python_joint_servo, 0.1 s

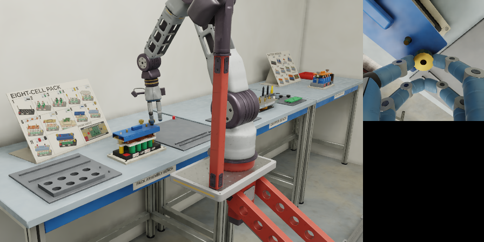R joints 2 20 123 -7 42 45, 686 -38 993, -7 -8 -99, 74 -67 0, 19, tips 18 -17 146, 18 18 146, -18 6 142, -18 -4 141. Torso joints 450. Base. Camera -374 989 1430, 64 -72 -29, -74 -67 1
arm.servo_j([0.043, 0.343, 2.140, -0.119, 0.732, 0.787])
arm.gripper.move(0.019)
arm.move_thumb(0.018, -0.017, 0.146)
arm.move_index(0.018, 0.018, 0.146)
arm.move_middle(-0.018, 0.006, 0.142)
arm.move_ring(-0.018, -0.004, 0.141)
torso.move(0.450)
base.move(0.000, 0.000, 0.000)

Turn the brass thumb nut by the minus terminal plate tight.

arm.servo_j([0.043, 0.343, 2.140, -0.118, 0.732, 0.795])
arm.gripper.move(0.005)
arm.move_thumb(0.018, -0.010, 0.143)
arm.move_index(0.018, 0.006, 0.142)
arm.move_middle(-0.018, -0.002, 0.138)
arm.move_ring(-0.018, 0.003, 0.138)
